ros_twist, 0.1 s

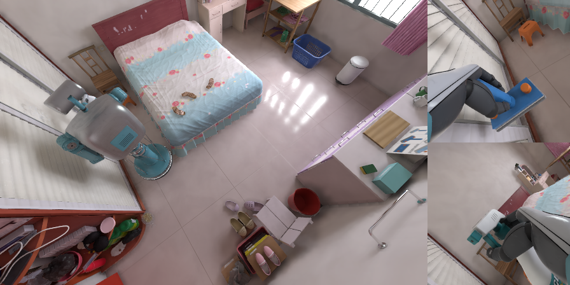R 672 -104 961, 100 -1 1, -1 -100 9, 34, tips 14 20 124, 20 73 125, 4 64 124. L 438 128 581, 0 0 -100, -99 16 0, 21, tips 15 -26 124, 21 -63 125, 4 -62 125. Base. Camera -1047 35 2123, 25 -32 -91, -84 -55 -4

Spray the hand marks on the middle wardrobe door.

right_twist: {linear: {x: 0.000, y: 0.000, z: 0.000}, angular: {x: 0.00, y: 0.00, z: 0.00}}
right_gripper: {position: 0.019}
right_thumb: {thumb_x: 0.000, thumb_y: 0.000, thumb_z: 0.000}
right_index: {index_x: 0.000, index_y: 0.000, index_z: 0.000}
right_middle: {middle_x: 0.000, middle_y: 0.000, middle_z: 0.000}
left_twist: {linear: {x: 0.000, y: 0.000, z: 0.000}, angular: {x: 0.00, y: 0.00, z: 0.00}}
left_gripper: {position: 0.006}
left_thumb: {thumb_x: 0.000, thumb_y: 0.000, thumb_z: 0.000}
left_index: {index_x: 0.000, index_y: 0.000, index_z: 0.000}
left_middle: {middle_x: 0.000, middle_y: 0.000, middle_z: 0.000}
cmd_vel: {linear: {x: -0.023, y: 0.000}, angular: {z: -0.18}}
